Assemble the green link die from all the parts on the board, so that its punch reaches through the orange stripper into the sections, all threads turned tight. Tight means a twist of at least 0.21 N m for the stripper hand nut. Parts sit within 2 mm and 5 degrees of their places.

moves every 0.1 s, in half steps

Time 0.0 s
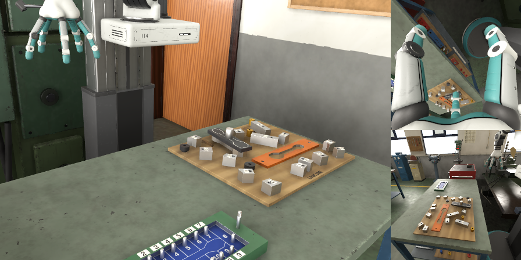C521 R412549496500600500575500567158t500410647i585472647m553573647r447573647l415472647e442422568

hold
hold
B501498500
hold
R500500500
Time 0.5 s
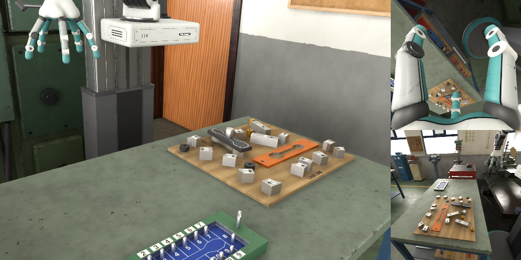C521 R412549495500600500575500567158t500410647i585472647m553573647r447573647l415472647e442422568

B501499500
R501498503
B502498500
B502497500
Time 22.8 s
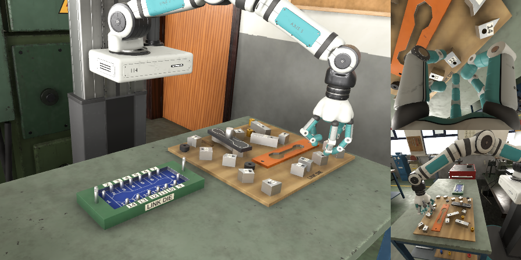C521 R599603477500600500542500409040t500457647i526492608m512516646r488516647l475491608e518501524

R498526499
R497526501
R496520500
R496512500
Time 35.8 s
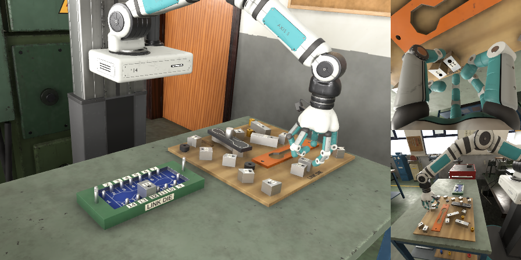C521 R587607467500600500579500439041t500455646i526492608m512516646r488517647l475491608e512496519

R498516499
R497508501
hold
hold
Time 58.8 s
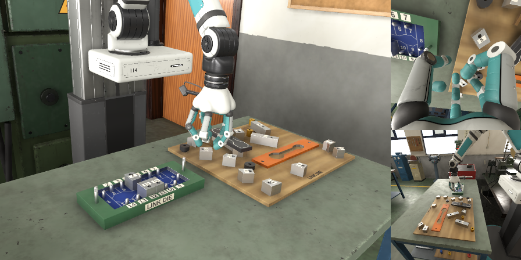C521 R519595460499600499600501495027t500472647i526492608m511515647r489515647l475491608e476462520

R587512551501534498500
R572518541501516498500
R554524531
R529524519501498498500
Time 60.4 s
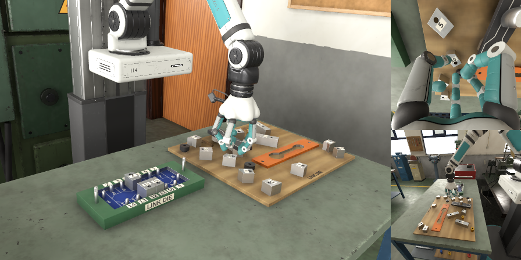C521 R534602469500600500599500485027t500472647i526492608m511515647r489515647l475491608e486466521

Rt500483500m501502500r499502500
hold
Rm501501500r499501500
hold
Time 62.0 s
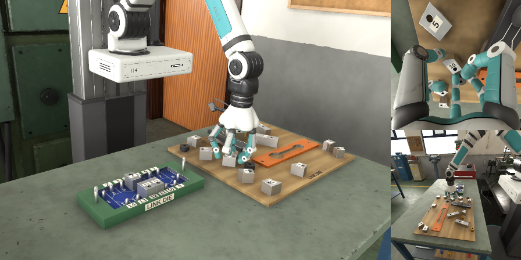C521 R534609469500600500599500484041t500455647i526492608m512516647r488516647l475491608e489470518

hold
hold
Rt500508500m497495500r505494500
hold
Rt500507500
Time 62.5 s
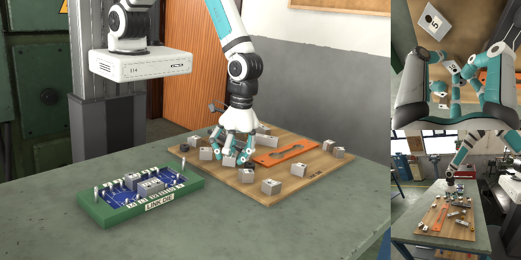C521 R534610469500600500599500484032t500460647i526492608m510513647r491513647l475491608e489470518

Rt500504500
Rt500505499m498498499r502497499
Rt500506499m497497498r502495498
Rt500507498m496496497r503493497
Rt500507498m495495497r503491496
Rt500508497m496494496r503490495
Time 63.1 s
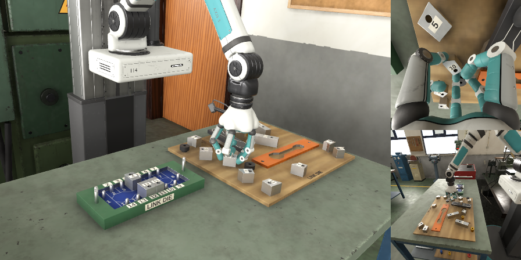C521 R534610469500600500599500484027t500463647i526492608m508512647r493511648l475491608e489470518

Rt500508496m497494496r503490494
hold
hold
R498486499
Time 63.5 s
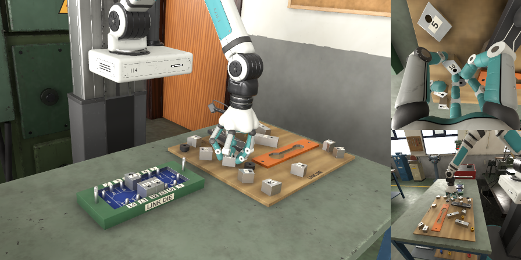C521 R534610469500600500599500484026t500462646i526492608m507511645r492509646l475491608e489470518

R496474498
R490454494500504500500
R478438484500508500500
R458436465500516500500
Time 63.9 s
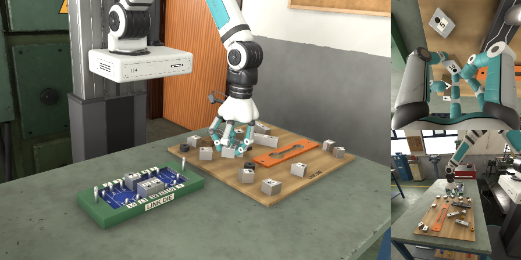C521 R532601467500600500598500481026t500462646i526492608m507511645r492509646l475491608e485466521

R440444447500524500500
R423460429500532500500
R413476423500538500500
R409490421500538500500
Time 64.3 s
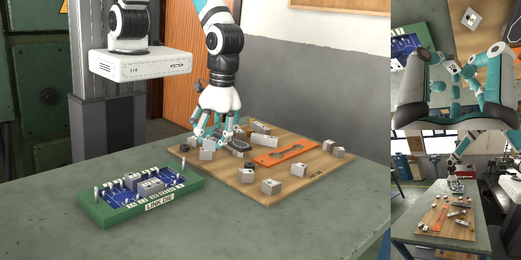C521 R517592453500600500591500458026t500462646i526492608m507511645r492509646l475491608e475463518

R412496420500538500500
R413504423500536500500
R418510427499532502500
R430518439499524502500
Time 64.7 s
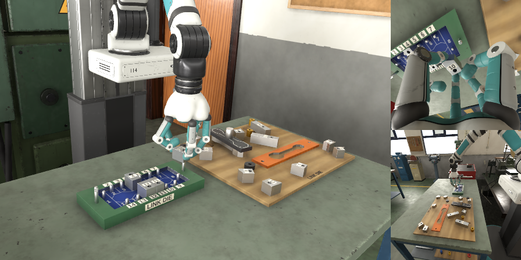C521 R498593435500600501576500435026t500462646i526492608m507511645r492509646l475491608e468467509

R447524454497516501500
R471524477497508501500
R488520493
R498510499
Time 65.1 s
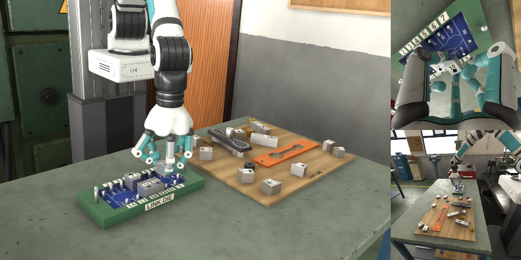C521 R490599428500600500571500430026t500462646i526492608m507511645r492509646l475491608e466471503

hold
hold
hold
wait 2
R501496503
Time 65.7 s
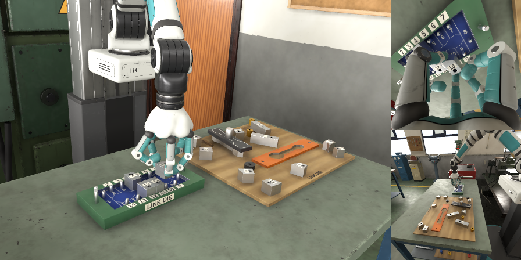C521 R490599428500600500571500430026t500462646i526492608m507511645r492509646l475491608e466472503

hold
R500498504
hold
hold
hold
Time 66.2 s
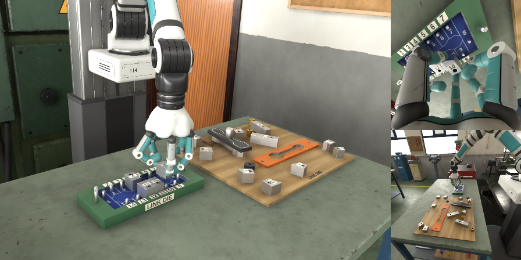C521 R491600429500600500571500430026t500462646i526492608m507511645r492509646l475491608e466471503

R498500499502502501500
R498506499504502502500
R500510500
R500508500
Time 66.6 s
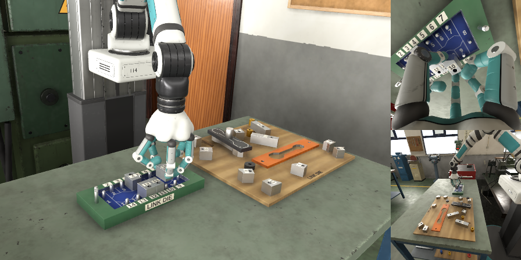C521 R491601429499600502571502429026t500462646i526492608m507511645r492509646l475491608e466473502

R497508501
R496508500
R496508498
R498506499
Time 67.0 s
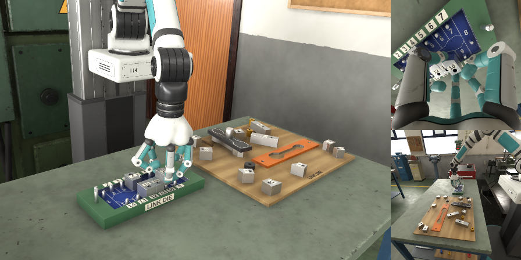C521 R490604428499600501571502429026t500462646i526492608m507511645r492509646l475491608e467474501

R499506502
R499508502
R499508502
R499506502
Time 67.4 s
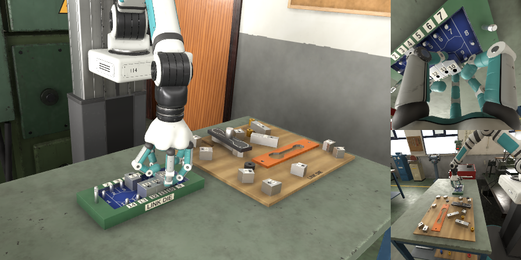C521 R490606428499600501571502429026t500462646i526492608m507511645r492509646l475491608e467475500

R499506502
R499506502
R499506502
R499506502
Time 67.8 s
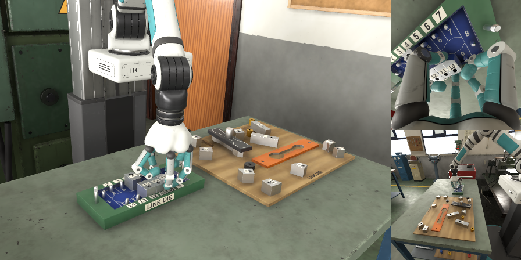C521 R490608428499600501571502429026t500462646i526492608m507511645r492509646l475491608e467477499

hold
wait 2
Rt500496500m505506500r495506500
Rt500494500
Rt500493500m505506500r495506500
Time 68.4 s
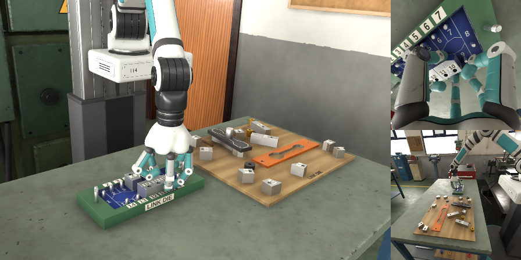C521 R490608428499600501571502429033t500459646i526492608m510514645r490512646l475491608e467477499

Rt500497500m504506500r496507500
R497500501t500502500m501502501
Rt500504500m500500501r499503501
hold
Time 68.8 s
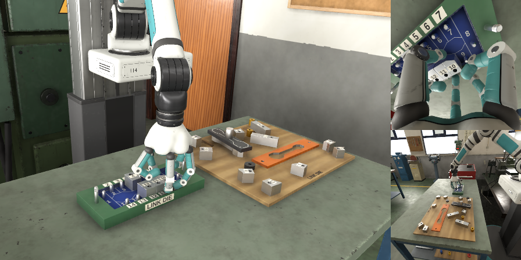C521 R490608428499600501571502429042t500458646i526492608m513518646r486518646l475491608e467477499

hold
Rr501499500
hold
Rr502498500
Rr501500500
R499496502
R499488502r499501500
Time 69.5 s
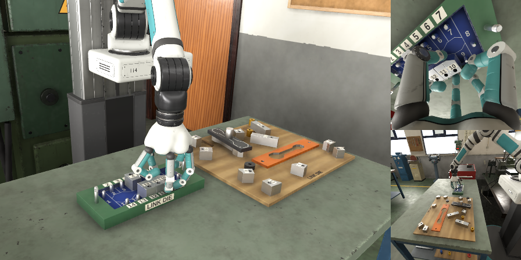C521 R490608428499600501571502429039t500459646i526492608m512517646r488518647l475491608e467477499

R501476503
R507460505
R517448507501498498500
R541450517501494498500m500499501
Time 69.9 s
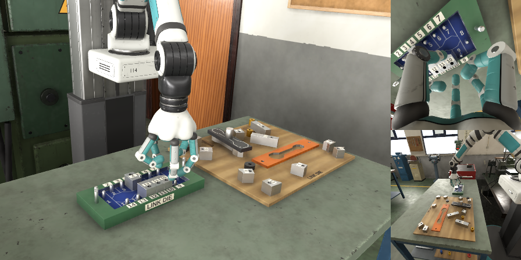C521 R493599429500600502572501430040t500459646i526492608m512517646r487518647l475491608e467473502

R567460526500492500500
R592474534
R608486538
R611494542498502499500
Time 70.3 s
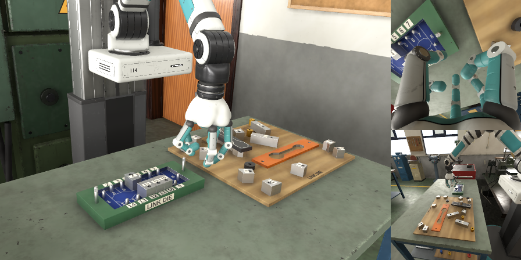C521 R515595437499600501573502432040t500459646i526492608m512516647r487518647l475491608e475471508

R611498542498504499500
R611498542501506498500
R609498541501506498500
R609498541499506497500
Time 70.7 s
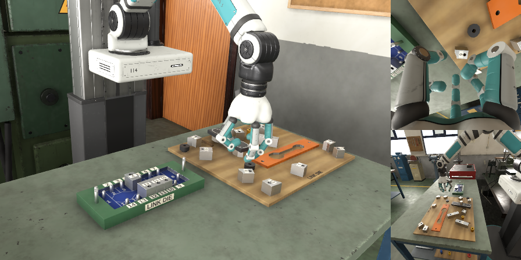C521 R539595446499600501571501429040t500459646i526492608m512516647r487518647l475491608e486474511

R611498542499508497500
R611498542498508499500
R609500541500506500500
R605504539501502498500
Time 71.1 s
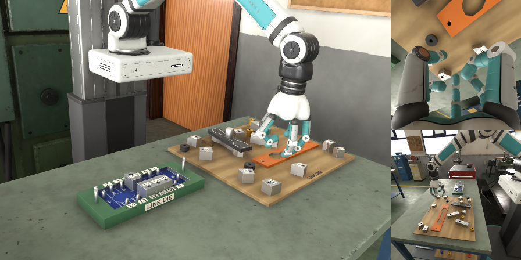C521 R565595455499600500567501426040t500459646i526492608m512516647r487518647l475491608e498481515

R597510534499498497500
R577518528499494497500
R554524520501494498500
R528524512501496498500
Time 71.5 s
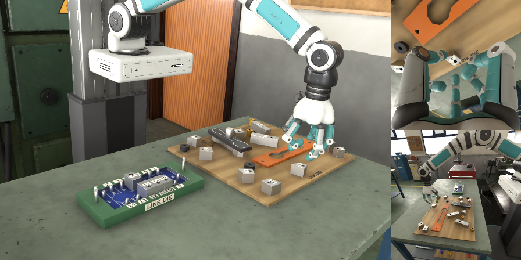C521 R580600460500600500569500428040t500459646i526492608m512516647r487518647l475491608e507491517

R507522503
R497512501
hold
hold
hold
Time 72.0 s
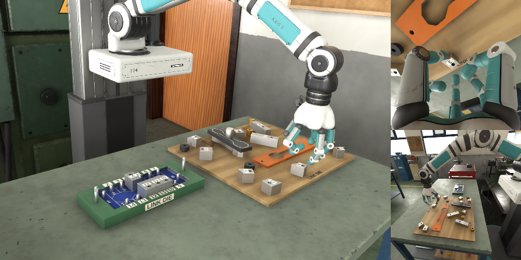C521 R581602461500600500570500428040t500459646i526492608m512516647r487518647l475491608e509493516

hold
R496498498
R494496498
hold
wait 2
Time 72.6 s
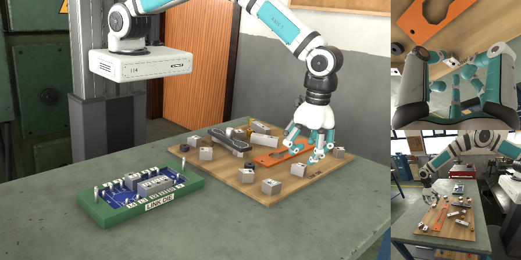C521 R580602460500600500570500428040t500459646i526492608m512516647r487518647l475491608e508493516

R497508501
R497518501
R497524501
R497526501
